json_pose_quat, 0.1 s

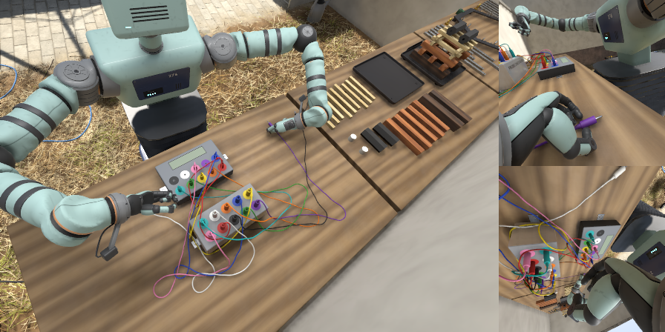R 592 -107 1030, 41 91 -10, -68 24 -70, 10, tips 14 23 90, 15 56 91, 6 36 62. L 372 349 822, -58 -9 -81, -15 99 0, 11, tips 14 -23 90, 14 -56 91, 6 -37 62. Base. Camera 796 -108 1584, -35 33 -88, 47 87 14
{"right": {"position": [0.592, -0.107, 1.030], "rotation": [0.661, -0.606, 0.426, 0.123], "gripper": 0.010, "thumb": [0.014, 0.023, 0.090], "index": [0.015, 0.056, 0.091], "middle": [0.006, 0.036, 0.062]}, "left": {"position": [0.372, 0.349, 0.822], "rotation": [0.307, 0.070, -0.949, 0.024], "gripper": 0.011, "thumb": [0.014, -0.023, 0.090], "index": [0.014, -0.056, 0.091], "middle": [0.006, -0.037, 0.062]}, "base": [0.000, 0.000, 0.000]}

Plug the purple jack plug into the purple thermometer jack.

{"right": {"position": [0.593, -0.107, 1.030], "gripper": 0.011, "index": [0.014, 0.056, 0.091]}, "left": {"position": [0.371, 0.349, 0.817], "rotation": [0.307, 0.069, -0.949, 0.022], "gripper": 0.010}}
